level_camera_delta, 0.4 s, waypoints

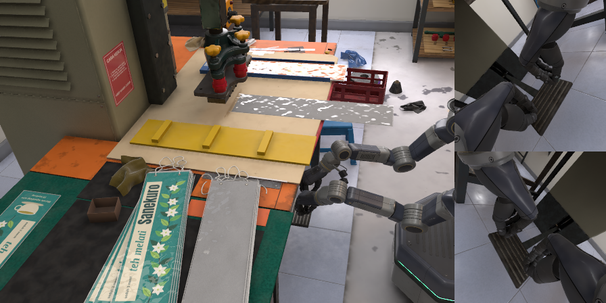R 239 1273 1371, -9 100 -2, -98 -10 -20, 0, tips 15 42 124, 22 51 126, 4 51 125, -12 51 121, -27 53 109. L 215 1276 1281, -9 99 8, 71 12 -70, 0, tips 15 -42 124, 21 -52 126, 4 -50 125, -12 -51 121, -28 -53 110. Base. Camera 1580, -5 59 80, 100 9 0

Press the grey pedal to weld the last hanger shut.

R498602499500502499500t501503499i500497499m500500500r500500500l500500500 L496603502497502497500t500494498i500504498m500501500r500500500l500500500 B500500500
